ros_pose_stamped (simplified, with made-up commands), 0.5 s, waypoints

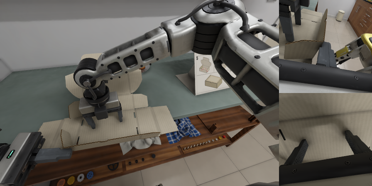R 371 46 15, 0 0 -100, 6 -100 0, 90. L 270 149 47, -6 -97 -25, -100 6 0, 0. Base. Camera 120 -20 364, 73 -17 -67, -23 -97 0
right_pose: {position: {x: 0.3705, y: 0.0459, z: 0.0149}, orientation: {x: -1.000, y: -0.030, z: -0.001, w: 0.000}}
right_gripper: {position: 0.0897}
left_pose: {position: {x: 0.2696, y: 0.1492, z: 0.0465}, orientation: {x: 0.541, y: -0.575, z: 0.422, w: 0.446}}
left_gripper: {position: 0.0000}
base: {forward: 0.0000, left: 0.0000, turn_left: 0.000}

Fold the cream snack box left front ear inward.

right_pose: {position: {x: 0.3714, y: 0.0456, z: 0.0060}, orientation: {x: -1.000, y: -0.029, z: 0.001, w: 0.001}}
right_gripper: {position: 0.0901}
left_pose: {position: {x: 0.2848, y: 0.1485, z: 0.0533}, orientation: {x: 0.541, y: -0.573, z: 0.423, w: 0.446}}
